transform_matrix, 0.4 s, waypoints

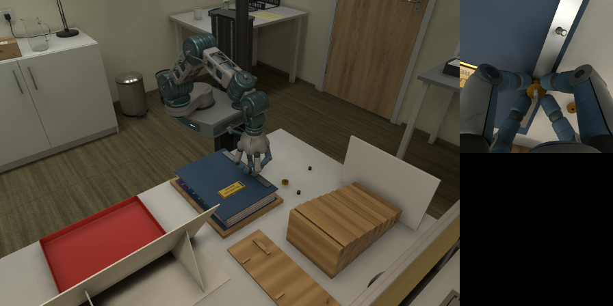R 230 510 839, 0 0 -100, -85 52 0, 24, tips 0 -22 155, 21 0 155, 0 21 155, -23 0 157. Base. Camera 930 1134 1597, -55 -59 -59, -72 69 -1
matrix: -0.521 -0.853 0.000 0.230 -0.853 0.521 0.005 0.510 -0.004 0.002 -1.000 0.839; gripper: 0.024; thumb: 0.000 -0.022 0.155; index: 0.021 0.000 0.155; middle: 0.000 0.021 0.155; ring: -0.023 0.000 0.157
base: 0.000 0.000 0.000

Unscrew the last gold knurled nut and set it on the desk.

matrix: -0.995 -0.095 0.000 0.231 -0.095 0.995 0.003 0.511 0.000 0.003 -1.000 0.839; gripper: 0.023; index: 0.017 0.000 0.153; middle: 0.000 0.020 0.155; ring: -0.023 0.000 0.156
base: 0.000 0.000 -0.001
